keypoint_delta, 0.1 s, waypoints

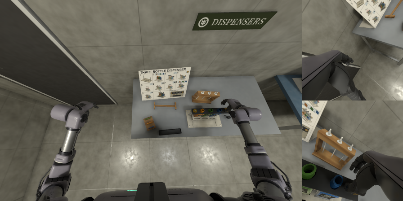R 576 765 243, 0 100 0, 17 0 99, 39, tips 16 20 124, 23 74 125, 5 73 125, -11 40 66, -27 38 59. L -411 676 167, -22 95 -23, -24 -28 -93, 96, tips 15 12 123, 26 -105 124, 5 -106 125, -16 -106 122, -40 -102 103. Base. Camera 917, 0 93 36, 100 0 0

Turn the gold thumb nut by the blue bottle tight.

R501500499501500505499500497t499501500i500500500m500500500r500500499l500500500 L501500500500501501500499501 B500500500
